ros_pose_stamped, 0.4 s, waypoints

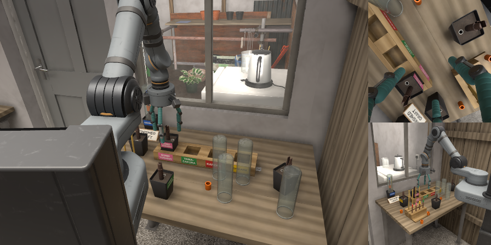R 545 -76 186, 2 0 -100, -100 7 -2, 100. Base. Camera -339 -234 723, 87 8 -48, 6 -100 -5
pose: {position: {x: 0.5451, y: -0.0763, z: 0.1859}, orientation: {x: -0.680, y: 0.733, z: -0.005, w: 0.006}}
gripper: {position: 0.0999}
base: {forward: 0.0000, left: 0.0000, turn_left: 0.000}

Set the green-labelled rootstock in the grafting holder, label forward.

pose: {position: {x: 0.3958, y: -0.0790, z: 0.1643}, orientation: {x: -0.774, y: 0.633, z: -0.002, w: -0.002}}
base: {forward: 0.0000, left: 0.0002, turn_left: 0.000}
